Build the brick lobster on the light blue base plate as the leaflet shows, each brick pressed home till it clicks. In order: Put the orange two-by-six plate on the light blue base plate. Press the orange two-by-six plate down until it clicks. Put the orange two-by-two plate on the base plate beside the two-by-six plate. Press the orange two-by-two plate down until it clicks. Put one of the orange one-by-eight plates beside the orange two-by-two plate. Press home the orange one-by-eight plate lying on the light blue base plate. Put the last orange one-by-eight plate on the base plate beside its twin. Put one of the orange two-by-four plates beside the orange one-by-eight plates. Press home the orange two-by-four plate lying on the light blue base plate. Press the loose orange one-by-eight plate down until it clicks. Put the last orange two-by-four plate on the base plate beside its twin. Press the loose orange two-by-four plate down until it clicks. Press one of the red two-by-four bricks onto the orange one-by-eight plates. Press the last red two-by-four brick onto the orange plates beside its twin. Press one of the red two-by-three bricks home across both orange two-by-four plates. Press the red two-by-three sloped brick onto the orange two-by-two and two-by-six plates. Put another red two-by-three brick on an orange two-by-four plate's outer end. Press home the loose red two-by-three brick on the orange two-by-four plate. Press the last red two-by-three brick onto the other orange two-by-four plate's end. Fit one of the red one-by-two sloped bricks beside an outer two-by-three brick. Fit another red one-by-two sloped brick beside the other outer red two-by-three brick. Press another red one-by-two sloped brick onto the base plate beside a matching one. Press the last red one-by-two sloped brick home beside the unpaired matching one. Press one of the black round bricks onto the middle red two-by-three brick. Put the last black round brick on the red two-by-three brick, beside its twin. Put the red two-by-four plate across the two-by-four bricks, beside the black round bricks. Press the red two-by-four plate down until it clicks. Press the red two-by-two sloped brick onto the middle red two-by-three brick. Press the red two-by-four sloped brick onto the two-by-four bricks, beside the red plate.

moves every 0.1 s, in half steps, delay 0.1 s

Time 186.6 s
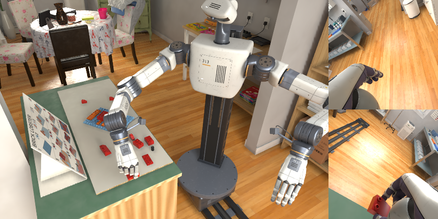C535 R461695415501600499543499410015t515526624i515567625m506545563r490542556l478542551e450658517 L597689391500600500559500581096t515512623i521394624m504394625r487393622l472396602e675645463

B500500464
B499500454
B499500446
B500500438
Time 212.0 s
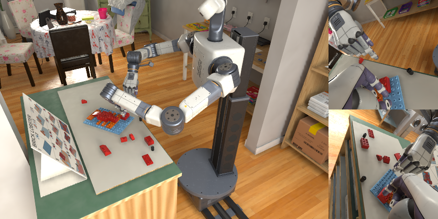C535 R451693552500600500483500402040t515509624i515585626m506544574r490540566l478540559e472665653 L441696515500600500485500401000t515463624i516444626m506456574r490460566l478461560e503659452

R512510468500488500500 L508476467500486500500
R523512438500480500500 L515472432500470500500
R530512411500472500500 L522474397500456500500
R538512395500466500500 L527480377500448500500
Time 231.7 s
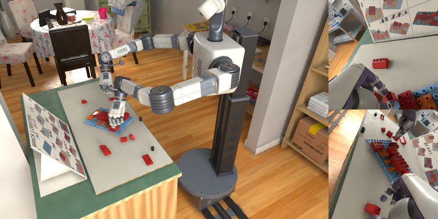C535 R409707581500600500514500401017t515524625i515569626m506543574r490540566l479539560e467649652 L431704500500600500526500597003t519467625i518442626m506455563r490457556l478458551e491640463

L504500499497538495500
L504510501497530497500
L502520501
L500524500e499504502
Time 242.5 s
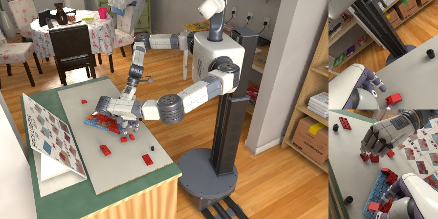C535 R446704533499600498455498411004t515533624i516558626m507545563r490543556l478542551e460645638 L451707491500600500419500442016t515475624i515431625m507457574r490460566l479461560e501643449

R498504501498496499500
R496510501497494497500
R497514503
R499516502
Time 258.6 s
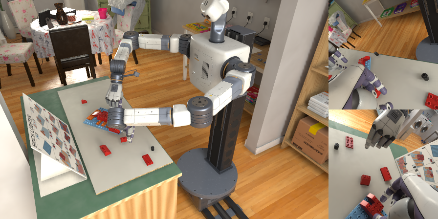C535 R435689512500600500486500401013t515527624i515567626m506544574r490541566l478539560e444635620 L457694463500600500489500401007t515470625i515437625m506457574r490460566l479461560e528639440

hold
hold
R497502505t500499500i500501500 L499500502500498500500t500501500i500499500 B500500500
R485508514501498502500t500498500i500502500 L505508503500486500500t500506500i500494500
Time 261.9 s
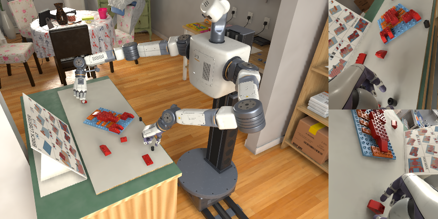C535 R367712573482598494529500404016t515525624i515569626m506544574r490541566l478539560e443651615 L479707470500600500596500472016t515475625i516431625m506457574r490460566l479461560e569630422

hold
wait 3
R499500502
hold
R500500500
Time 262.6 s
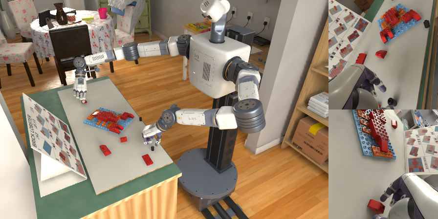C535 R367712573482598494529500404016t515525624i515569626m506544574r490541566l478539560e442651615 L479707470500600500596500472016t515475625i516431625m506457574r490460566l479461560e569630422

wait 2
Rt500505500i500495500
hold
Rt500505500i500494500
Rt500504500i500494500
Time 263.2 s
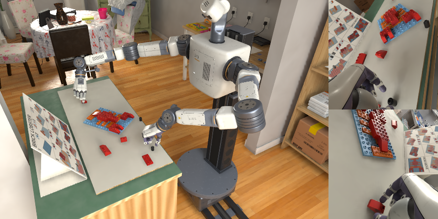C535 R367712573482598494529500404010t515529624i516564626m506544574r490541566l478539560e442651615 L479707470500600500596500472016t515475625i516431625m506457574r490460566l479461560e569630422

Rt500504500i500494500
Rt500504500i500494500
Rt500502499i500496498
Rt501509497i502489496m500500498r500500498l501500498
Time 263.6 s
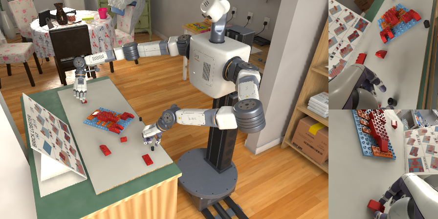C535 R367712573482598494529500404005t515532625i515560626m506544574r490541566l478539560e443651615 L479707470500600500596500472016t515475625i516431625m506457574r490460566l479461560e569630422

Rt502516494i503484493m500500497r500500497
Rt502519493i503483493m500500497l501501497
R500490500t502518494m500500497r500500497
R500474500m500500497r500500497l501500497e496482507
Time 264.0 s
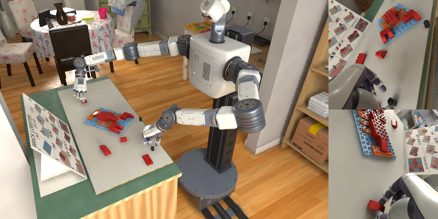C535 R367712573482598494529500404003t515533624i516558625m506544571r490541563l479540557e442651615 L479707470500600500596500472016t515475625i516431625m506457574r490460566l479461560e569630422

R500464500m500500497l500500498
R500466500m500500497r500500497l500500498
R500478500m500500497l500500498
R500490500m500500497r500501497l500501498
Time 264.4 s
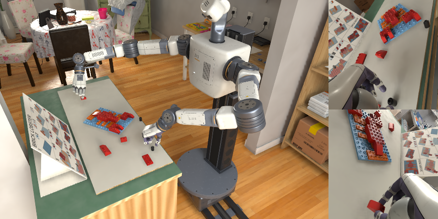C535 R367705573481598494529500404003t515533624i516558625m506545568r490541559l479540554e442647617 L479707470500600500596500472016t515475625i516431625m506457574r490460566l479461560e569630422

hold
Rm500500497r499501498l500501498
hold
R507494494500502500500
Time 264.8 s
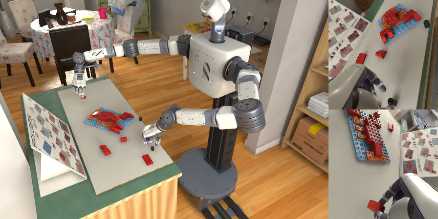C535 R367705573481598494529500404003t515533624i516558625m506545564r490542557l478541552e442647618 L479707470500600500596500472016t515475625i516431625m506457574r490460566l479461560e569630422

R517484487500506500500r500501499l500501499
R536476480500512500500
R558478468500518500500
R573482457500522500500
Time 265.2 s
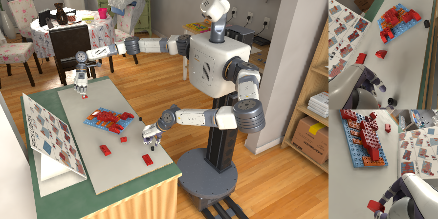C535 R372701569481598496522500403003t515533624i516558625m507545563r490542556l478542551e444645625 L479707470500600500596500472016t515475625i516431625m506457574r490460566l479461560e569630422

R587486448500526500500e529478569
R601488438500530500500e529476561
R608490434498532501500e522480544
R608494434498532501500e513486524
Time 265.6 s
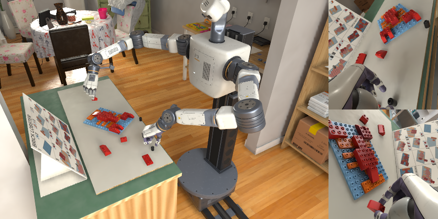C535 R391699558480598501502501400003t515533624i516558625m507545563r490543556l478542551e451641640 L479707470500600500596500472016t515475625i516431625m506457574r490460566l479461560e569630422

R608496434499532498500e505488509
R608500434499532498500e497494495
R606502432500530500500e488502480
R607506434500530500500e479508460
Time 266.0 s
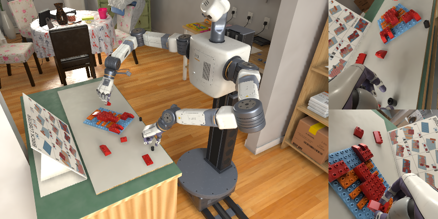C535 R417698542480598506477501403003t515533624i516558625m507545563r490543556l478542551e451639642 L479707470500600500596500472016t515475625i516431625m506457574r490460566l479461560e568629422

R601508438500528500500e474512449
R594510442500526500500e471514439
R580512450499520498500e475518438
R566516460499514498500e480518441
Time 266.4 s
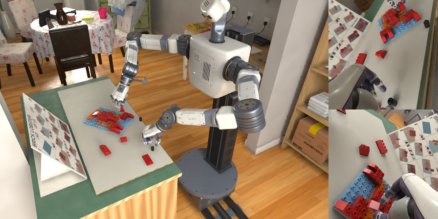C535 R435700531481598509461501408003t515533624i516558625m507545563r490543556l478542551e447641633 L479707470500600500596500472016t515475625i516431625m506457574r490460566l479461560e569630422

R541520475e489518459
R520522488
R509516495500500500500
hold
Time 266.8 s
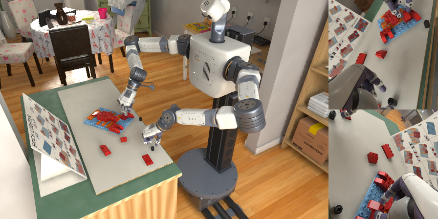C535 R443704526482598510457501410003t515533624i516558625m507545563r490543556l478542551e444645625 L479707470500600500596500472016t515475625i516431625m506457574r490460566l479461560e569630422

hold
hold
R498504499
R496510499
R498514499
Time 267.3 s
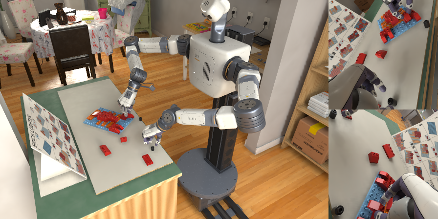C535 R443705526482598510457501410003t515533624i516558625m507545563r490543556l478542551e444645624 L479707470500600500596500472016t515475625i516431625m506457574r490460566l479461560e569630422

R500514500
R500516500
R500514500
R498510501
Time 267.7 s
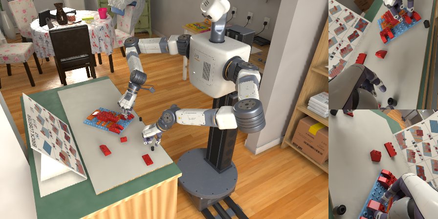C535 R442708526482598510457501410003t515533624i516558625m507545563r490543556l478542551e444647624 L479707470500600500596500472016t515475625i516431625m506457574r490460566l479461560e569630422

R496506501
R496504501
R500504500
R500506500
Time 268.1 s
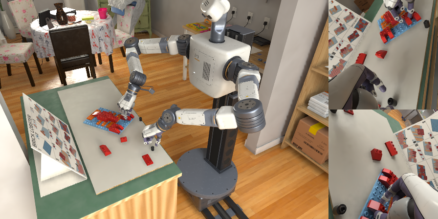C535 R442709526482598510457501410003t515533624i516558625m507545563r490543556l478542551e444647624 L479707470500600500596500472016t515475625i516431625m506457574r490460566l479461560e569630422

R500506500
hold
hold
hold
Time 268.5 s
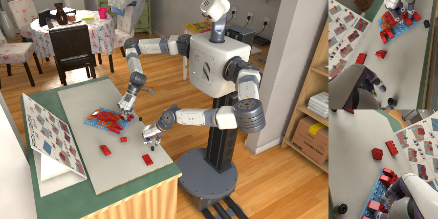C535 R442710526482598510457501410003t515533624i516558625m507545563r490543556l478542551e444648624 L479707470500600500596500472016t515475625i516431625m506457574r490460566l479461560e569630422

R502506499
R500512500
R500514500
R500516500
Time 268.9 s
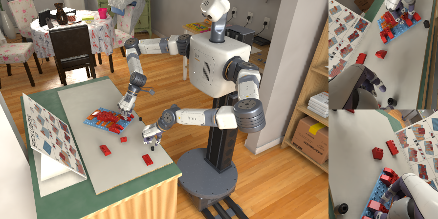C535 R442711526482598510457501410003t515533624i516558625m507545563r490543556l478542551e444648624 L479707470500600500596500472016t515475625i516431625m506457574r490460566l479461560e569630422

hold
R500512500502500499500
hold
hold
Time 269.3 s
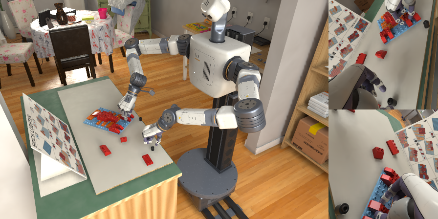C535 R442711526482598510457501410003t514533624i516558625m507545563r490543556l478542551e445649624 L479707470500600500596500472016t515475625i516431625m506457574r490460566l479461560e569630422

R500506500t503514496i502488496
R500502500t501505499i501496499
R500500500t500499500i500501500
R500498500t500498500i500502500
R500486500
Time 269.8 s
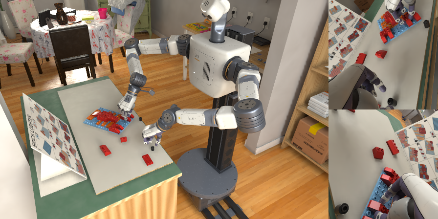C535 R442711526482598510457501410005t514532624i516559625m506545563r490543556l478542551e444649624 L479707470500600500596500472016t515475625i516431625m506457574r490460566l479461560e569630422

R500472500499500498500
R500474508493498488500
R501484518488498478500i499501500m500500502r500500503l500499503
R500492523487500475500i499502500m500499507r500499503
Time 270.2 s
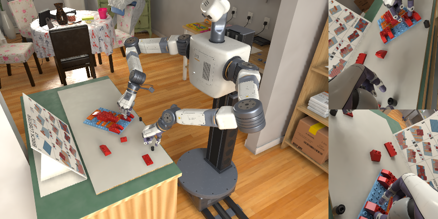C535 R442707526485599508457501410007t514531624i516560625m506545563r490543556l478542551e445647626 L479707470500600500596500472016t515475625i516431625m506457574r490460566l479461560e569630422

R501498518488500478500m500500505r500498507l501498506
R501508510i500501500m500500503r500499504l500499503
R501518504m500500502l500500503
R500522500r500500502l500500502e498502494
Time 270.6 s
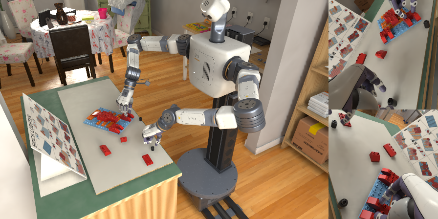C535 R443707530499600500458500409008t514531624i515563625m507544569r490541562l478540556e448646634 L479707470500600500596500472016t515475625i516431625m506457574r490460566l479461560e569630422

R500526500501500498500i500501500m500500502
R500528500t501500501m500500502r500500502
R501526502t502500501i500502501m500500502r500500502l501500501
R501512502t503500501m500500502
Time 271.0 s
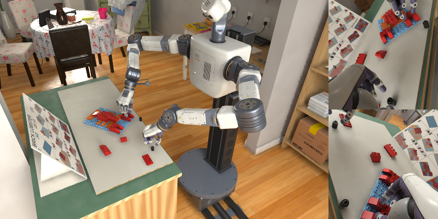C535 R443707529500600500458499409008t513530624i515562625m507544571r490541564l478540558e448645633 L480706470500600500596500472016t515475625i516431625m506457574r490460566l479461560e569630422

R500498500m499500502l501499501
R500496500t503499501 L498500499
Rt501500500m500500501
R502496501t499500500
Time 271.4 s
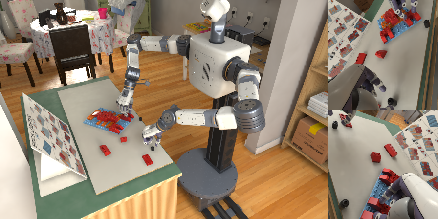C535 R443707529500600500458501409008t516530625i516564626m506543573r490541566l479539559e448645634 L479707470500600500596500472016t515475625i516431625m506457574r490460566l479461560e569630422

Ri500499500
Rt499495500i499504500
R502492499500504500500t500494500i500505500
R506482498500512500500
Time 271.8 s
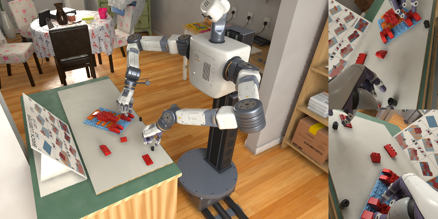C535 R443706529500600500458500409010t515529625i515564626m506543574r490541566l479539559e448645634 L479706470500600500596500472016t515475625i516431625m506457574r490460566l479461560e569630422

R518482497500534500500
R528488497501554502500
R534492495501566502500
R535496493500570500500e479522429
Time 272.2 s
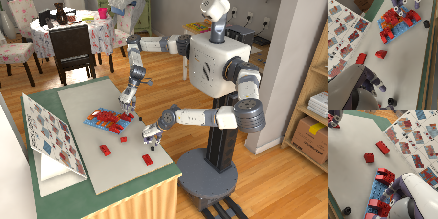C535 R447703529500600500438500421016t515525625i516569626m506544574r490541566l479539559e446646630 L479706470500600500596500472016t515475625i516431625m506457574r490460566l479461560e569630422

R537500492500572500500e479524413
R538502494501570502500e484528401
R536506495501562502500
R532510496502550499500
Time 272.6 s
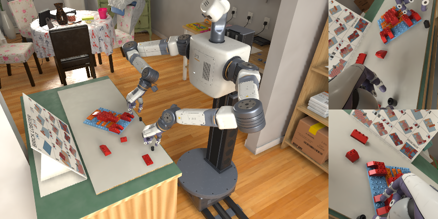C535 R455702528500600499407500462016t515525625i516569626m506544574r490541566l479539559e442651614 L479707470500600500596500472016t515475625i516431625m506457574r490460566l479461560e569630422

R524514498502534499500
R516514498502518499500
R506510498
R502504499
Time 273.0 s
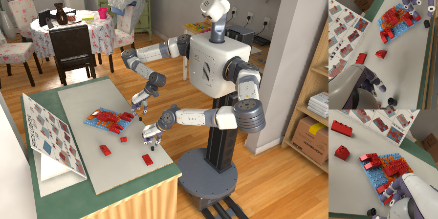C535 R460705527500600499401500488016t515525625i516569626m506544574r490541566l479539559e442657602 L479707470500600500596500472016t515475625i516431625m506457574r490460566l479461560e569630422

hold
hold
R501516502
R499532504
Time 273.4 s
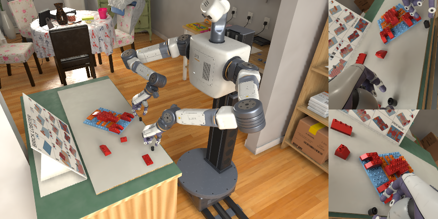C535 R460705527500600500401500489016t515525625i516569626m506544574r490541566l479539559e443658601 L479707470500600500596500472016t515475625i516431625m506457574r490460566l479461560e569630422

R499536504
R501530502
R500518500
hold
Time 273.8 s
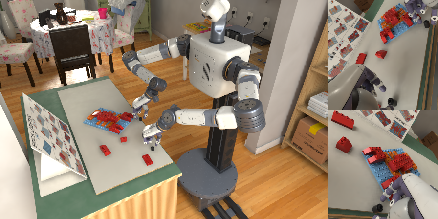C535 R460712528500600500401500489016t515525625i516569626m506544574r490541566l479539559e444661603 L479707470500600500596500472016t515475625i516431625m506457574r490460566l479461560e569630422

hold
R500500500
Rt500506500i500493500
hold
Rt500506500i500493500
Rt500505500i501492500
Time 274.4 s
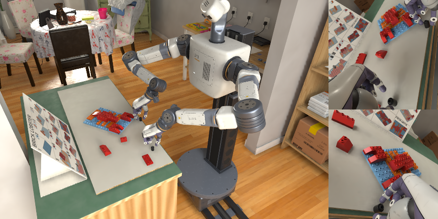C535 R460713528500600500401500489010t515529625i516564626m506544574r490541566l479539559e444661603 L479707470500600500596500472016t515475625i516431625m506457574r490460566l479461560e569630422

Rt500505500i501493500
Rt499501500i500496499
Rt500506498i501492497
Rt501512496i502487495m500500497r500500497l500500498
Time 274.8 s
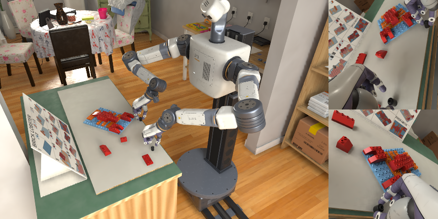C535 R460712527500600500401500489005t515532625i516559627m506544574r490541566l479539559e444661603 L479707470500600500596500472016t515475625i516431625m506457574r490460566l479461560e569630422

R500498500t502517494i503485494
R500484500t502516495m500500497r500500497l501500497e497486495
R500468500m500500497r500500497
R500464500t501514495m500500497l501501497
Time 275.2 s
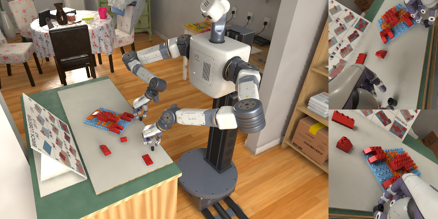C535 R460711528500600500401500489003t515533624i517558626m507544571r490541563l479539557e443660602 L479707470500600500596500472016t515475625i516431625m506457574r490460566l479461560e569630422

R500470500t502514495m500500497r500500497
R500482500
Rm500500497r500501497l500500498
hold
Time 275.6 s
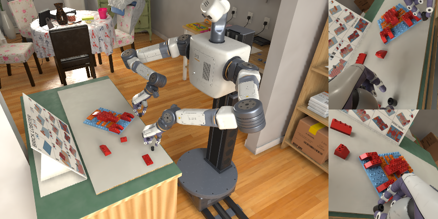C535 R460705527500600500401500488003t515533624i517558626m507544567r490540559l479540554e443658602 L479707470500600500596500472016t515475625i516431625m506457574r490460566l479461560e569630422

Rm500500497l500500498
R498498501m500501498r499501498l500501499
R484488500500502500500
R463478500501506502500
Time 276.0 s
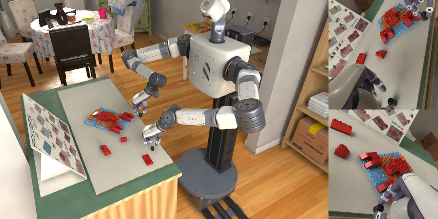C535 R460705528500600500401500488003t515533624i517558626m507544564r490542557l479540552e443657602 L479707470500600500596500472016t515475625i516431625m506457574r490460566l479461560e569630422

R425476499502510501500t503514496m500501499r500501499l500501499
R396480497502512499500e494468533
R379488497502512499500e496470530
R382494499501512502500e499482519
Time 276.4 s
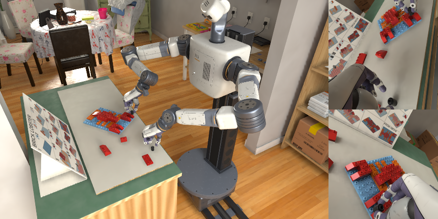C535 R445701527500600501400500495004t516532624i517558626m507545563r490543556l478542551e442653606 L479707470500600500596500472016t515475625i516431625m506457574r490460566l479461560e569630422

R396498499501510502500e499490513
R415502500501508502500e499492504
R444510501501506502500
R469516500
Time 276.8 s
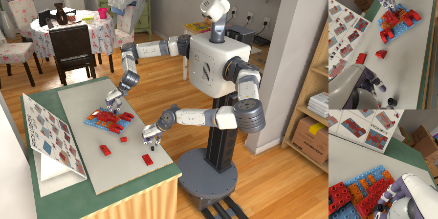C535 R423700528500600502400500502004t516532624i517558626m507546563r490543556l478542551e441650609 L479707470500600500596500472016t515475625i516431625m506457574r490460566l479461560e569630422

R487512499
hold
hold
hold
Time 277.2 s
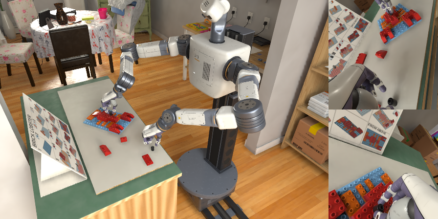C535 R419702528499600502400499504004t516532624i517558626m507546563r490543556l478542551e441650609 L479707470500600500596500472016t515475625i516431625m506457574r490460566l479461560e569630422

Rt503515495i501486495
hold
R502502501498500501500
R503504503496500501500
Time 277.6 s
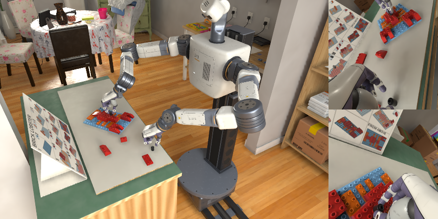C535 R419702528499600502400499504004t517533624i516558626m507546563r490543556l478542551e441650609 L479707470500600500596500472016t515475625i516431625m506457574r490460566l479461560e569630422

R501504504
R500504500
R499504498
R499504498
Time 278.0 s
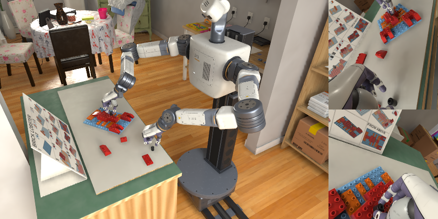C535 R419703528499600501400498504004t517533624i516558626m507546563r490543556l478542551e442651610 L479707470500600500596500472016t515475625i516431625m506457574r490460566l479461560e569630422

R500506500
hold
R500504500
R500502500t500514496
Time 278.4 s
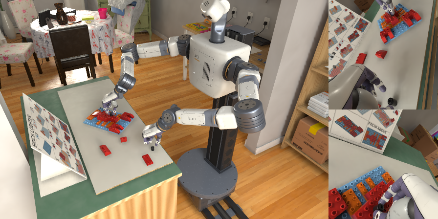C535 R419704528498600501400498504004t517533624i516558626m507546563r490543556l478542551e442651610 L479707470500600500596500472016t515475625i516431625m506457574r490460566l479461560e569630422

hold
hold
hold
R500506500
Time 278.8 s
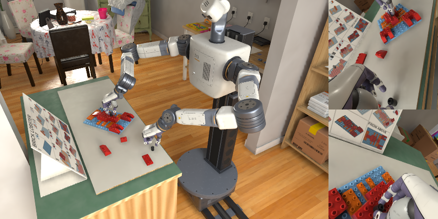C535 R419704528498600501400498504004t517533624i516558626m507546563r490543556l478542551e442651610 L479707470500600500596500472016t515475625i516431625m506457574r490460566l479461560e569630422

R500510500
R500512500
R500512500
hold
